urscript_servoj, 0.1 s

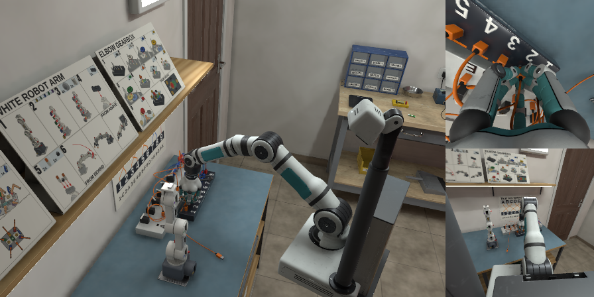R joints 1 52 73 2 51 -91, 739 2 69, 8 3 -100, 1 100 3, 7, tips 0 -13 146, 13 -3 147, 6 11 147, -6 8 146, -9 -3 146. Torso joints 622. Base. Camera -153 1164 1289, 44 -72 -53, -84 -55 5
servoj([0.0089, 0.8990, 1.2745, 0.0365, 0.8826, -1.5925])
rq_move(243)
set_thumb([0.000, -0.013, 0.146])
set_index([0.013, -0.003, 0.147])
set_middle([0.006, 0.011, 0.147])
set_ring([-0.006, 0.008, 0.146])
set_little([-0.009, -0.003, 0.146])
set_torso([0.622])
set_base([0.000, 0.000, 0.0000])

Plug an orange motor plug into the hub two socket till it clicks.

servoj([0.0096, 0.9046, 1.2809, 0.0366, 0.8722, -1.5934])
rq_move(208)
set_thumb([0.000, 0.014, 0.126])
set_index([-0.024, 0.008, 0.114])
set_middle([-0.017, -0.022, 0.113])
set_ring([0.015, -0.020, 0.115])
set_little([0.028, 0.009, 0.113])
set_base([0.000, 0.000, 0.0001])
